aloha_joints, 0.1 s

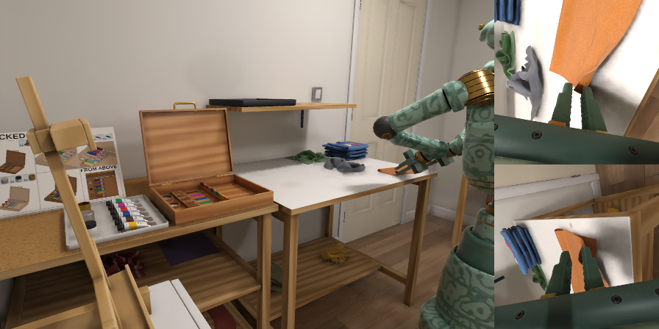R joints 72 34 -120 127 31 -109 59, 411 -131 42, 78 2 -62, -62 -1 -78, 16. L joints 69 23 -117 119 40 -117 64, 413 79 32, 78 2 -63, -63 -1 -78, 14. Torso joints 333. Base. Camera -474 1419 397, 85 -47 -23, -49 -87 0
[1.208, 0.398, -2.042, 2.085, 0.690, -2.042, 1.124, 0.12, 1.256, 0.591, -2.100, 2.211, 0.537, -1.911, 1.036, 0.14, 0.333, 0.000, 0.000, 0.000]

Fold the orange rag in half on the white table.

[1.220, 0.410, -2.029, 2.120, 0.738, -2.039, 1.117, 0.12, 1.269, 0.596, -2.077, 2.244, 0.607, -1.921, 1.016, 0.15, 0.333, 0.000, 0.000, 0.000]
